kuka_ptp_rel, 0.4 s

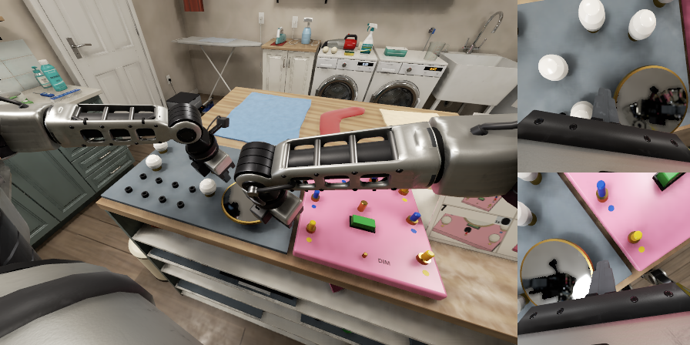R joints 97 -14 -108 90 -101 80 -60, 369 120 967, 33 -9 -94, -25 -97 0, 0. L joints 78 78 -90 122 71 -64 33, 417 307 967, 33 -9 -94, -26 -97 0, 0. Torso joints 472. Base. Head 28 43. Camera 113 39 1351, 65 34 -68, 47 -88 0

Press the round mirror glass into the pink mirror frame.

R: PTP_REL {A1 -1.99, A2 -1.49, A3 -1.78, A4 -2.22, A5 -1.32, A6 -1.33, A7 0.07}
L: PTP_REL {A1 -2.11, A2 -1.05, A3 -1.05, A4 -0.26, A5 -2.83, A6 1.98, A7 1.81}
